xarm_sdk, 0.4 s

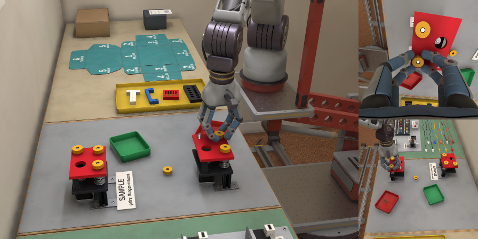R 587 464 918, -1 -1 -100, 99 15 -1, 14, tips 19 -15 146, 18 15 146, -18 14 147, -18 -15 146. Camera 839 1392 1502, -14 -86 -50, -99 16 0
arm.set_servo_cartesian([587.1, 463.9, 918.1, -179.6, 0.3, 98.6])
arm.set_gripper_position(92)
arm.move_thumb(18.7, -15.0, 146.5)
arm.move_index(18.4, 14.7, 146.5)
arm.move_middle(-18.4, 14.0, 146.5)
arm.move_ring(-18.4, -14.7, 146.4)

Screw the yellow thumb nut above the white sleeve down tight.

arm.set_servo_cartesian([587.0, 463.9, 918.2, -179.3, -0.1, 153.8])
arm.set_gripper_position(94)
arm.move_thumb(18.7, -15.0, 146.4)
arm.move_index(18.4, 14.8, 147.1)
arm.move_middle(-18.4, 14.3, 146.1)
arm.move_ring(-18.4, -14.4, 146.0)
